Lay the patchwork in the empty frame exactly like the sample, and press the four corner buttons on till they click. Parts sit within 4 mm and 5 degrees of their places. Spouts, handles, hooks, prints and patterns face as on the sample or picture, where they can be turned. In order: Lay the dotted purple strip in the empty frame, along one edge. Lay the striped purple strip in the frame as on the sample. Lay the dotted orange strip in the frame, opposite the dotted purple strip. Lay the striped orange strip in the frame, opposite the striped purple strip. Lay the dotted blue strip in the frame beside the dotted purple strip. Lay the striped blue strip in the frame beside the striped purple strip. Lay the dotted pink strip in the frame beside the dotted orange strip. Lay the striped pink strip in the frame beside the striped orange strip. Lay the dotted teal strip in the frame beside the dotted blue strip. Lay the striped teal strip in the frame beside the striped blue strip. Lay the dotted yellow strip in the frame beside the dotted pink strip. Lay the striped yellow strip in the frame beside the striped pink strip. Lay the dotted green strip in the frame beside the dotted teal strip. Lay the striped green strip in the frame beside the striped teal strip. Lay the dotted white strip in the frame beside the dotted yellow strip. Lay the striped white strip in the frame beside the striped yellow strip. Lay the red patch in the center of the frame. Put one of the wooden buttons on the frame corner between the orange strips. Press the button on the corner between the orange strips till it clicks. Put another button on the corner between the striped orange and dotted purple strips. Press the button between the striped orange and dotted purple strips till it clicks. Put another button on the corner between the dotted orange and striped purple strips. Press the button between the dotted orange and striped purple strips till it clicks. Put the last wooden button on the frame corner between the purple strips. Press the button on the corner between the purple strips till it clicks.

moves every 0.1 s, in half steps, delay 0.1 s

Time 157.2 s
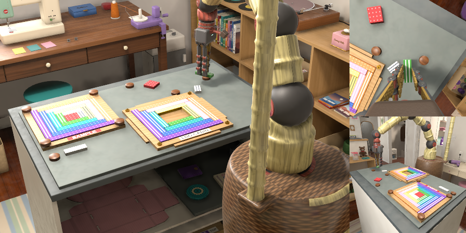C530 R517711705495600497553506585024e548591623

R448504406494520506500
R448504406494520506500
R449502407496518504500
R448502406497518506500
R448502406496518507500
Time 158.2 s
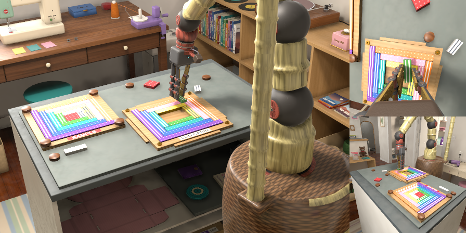C530 R491711654485599497578514561024e543574593

R455504421497518506500
R464512437497516506500
R473522454497514506500
R485528473496508507500
R492526489497504506500
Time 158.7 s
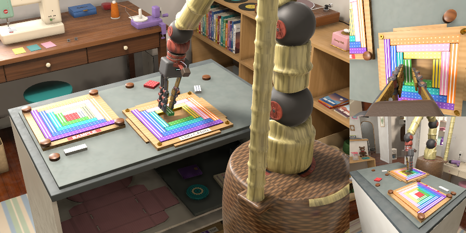C530 R482714636479598498585519549024e541572583

R497516500
R499508501499500501500
R500502503
hold
hold
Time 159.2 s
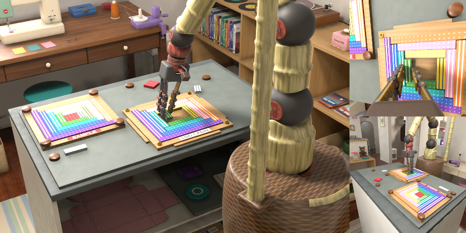C530 R481716636477597497585521548024e541572584

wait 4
R500504503
hold
hold
hold
R501510504
R501514504
R503514503501498499500
R503510500
R500514500497500497500
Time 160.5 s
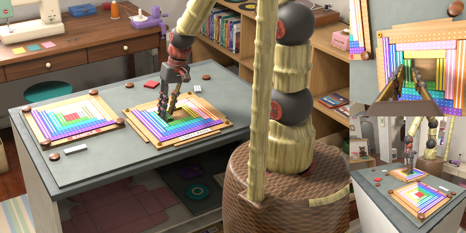C530 R482717636478597497585521549024e540573585

R497520503490502496500
R494520506489500494500
R493512504490500496500
R496506501494500497500
hold
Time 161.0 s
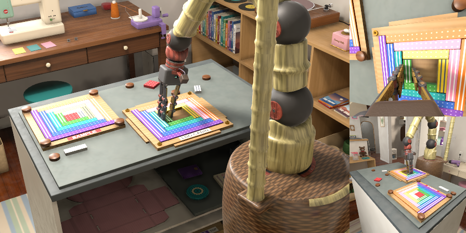C530 R481721636482598491586521547024e537576589

hold
R499504501
R499504501500500500511
hold
hold
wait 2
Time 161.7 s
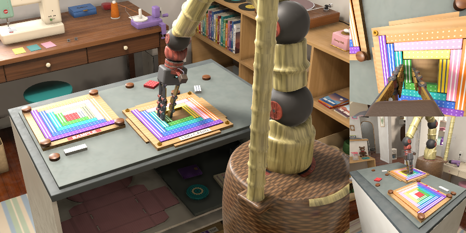C530 R481721636482598490586521547024e537576590

hold
R499500501
R497482500
R492462497499504499500
R480454491500514497500
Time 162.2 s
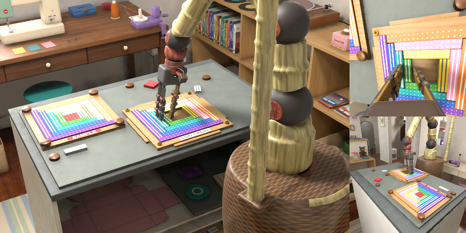C530 R481719636482598490586521547035e537575589

R468462484500524497500
R455480474500530497500
R444494468501534496500
R437504463501538496500
R436504462501538496500
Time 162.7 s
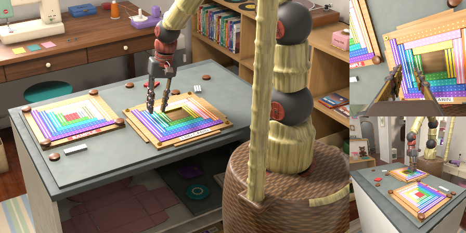C530 R472711630483598495594517528035e536571582

R436504462499538496500
R433502462500538497500
R433502462500540497500
R434502461499540496500
R436502462497538497500
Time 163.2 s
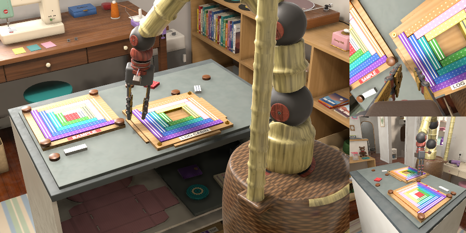C530 R455711620487599501599513494035e527573577

R436504462497538497500
R436504462497538497500
R436502462497538497500
R436502462497538497500
R436502462497538497500
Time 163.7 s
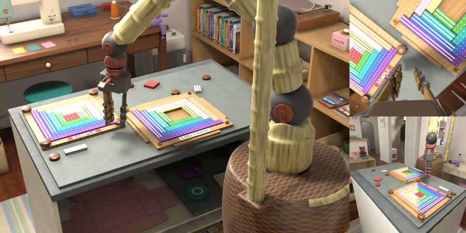C530 R438711609492600504592509461035e516577573

R437504461496538496500
R434502461496538496500
R434502461496538499500
R436504462496538499500
R440508463496538499500
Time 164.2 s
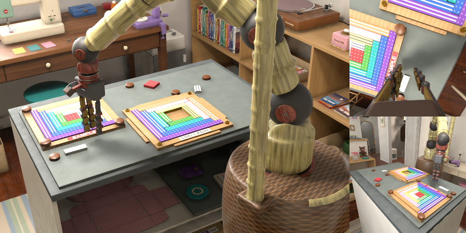C530 R421711598498600503573504432035e504583570

R445514466496538499500
R457524475496534499500
R466528482496528499500
R480530491497518500500
R490526496499508501500
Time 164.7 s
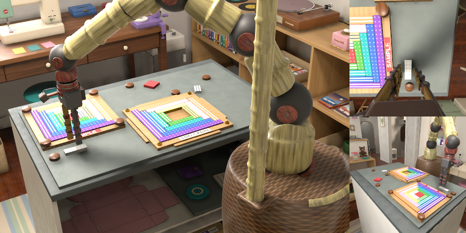C530 R408715590501600501548500412035e493591568

R497516500
hold
hold
hold
hold
hold
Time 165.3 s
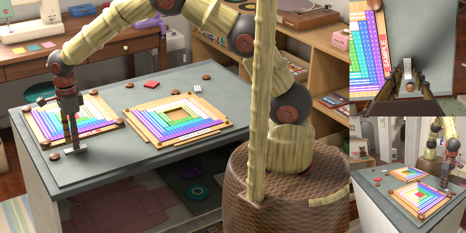C530 R407718589501600500545500411035e491593568

hold
hold
hold
R501502504
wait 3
R500512503
R501522504499500499500
R501524504
R500520503
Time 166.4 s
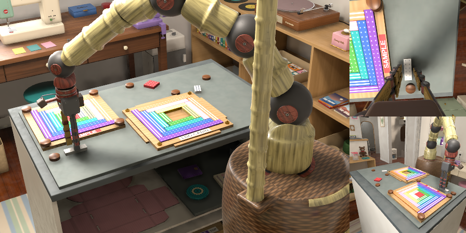C530 R407720589501600500545500411035e491594569

hold
hold
hold
hold
R500504503500500500484
hold
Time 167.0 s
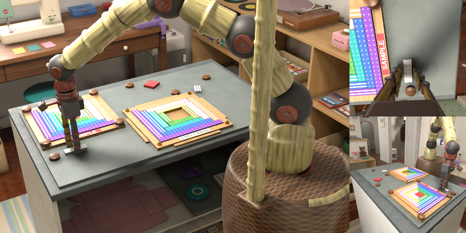C530 R407722589501600500545499411035e490595569

hold
hold
hold
hold
R500502503
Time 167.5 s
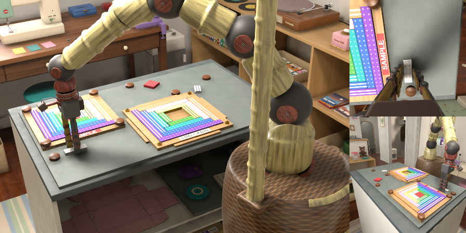C530 R407722589501600500545499411026e490596569

hold
hold
R500502503499500501493
R500498503499500501504
R504480504
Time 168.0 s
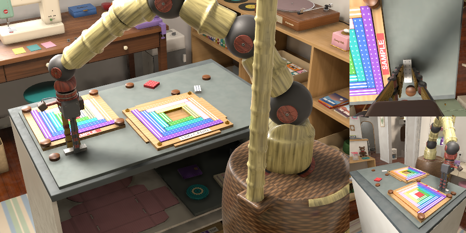C530 R407722589501600499545499411024e490595569

R510462510
R525454520503500500500
R542458532504500499500
R561470544504500499500
R574482554504498499500
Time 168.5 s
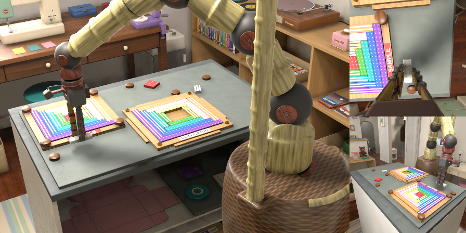C530 R413712594500600501545501411024e496589569

R584494558506498500500
R588500560507500499500
R588502563507500499500
R586504564507498499500
R588502563507498499500
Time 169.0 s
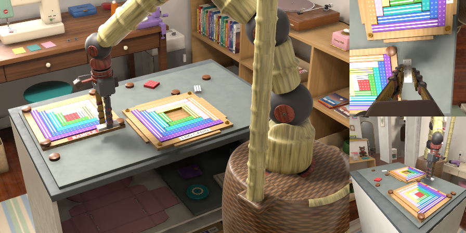C530 R435711609500600506546506411024e510580572

R588502563507498499500
R588502563
R588504563507500499500
R589504561507500499500
R588502563507498499500
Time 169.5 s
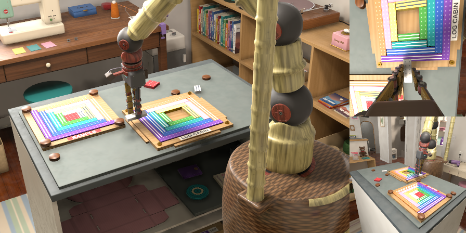C530 R461711626499599512547511412024e526573576

R586502564507498499500
R588504563507500499500
R584504558507500499500
R574504554507500499500
R560512545507498499500
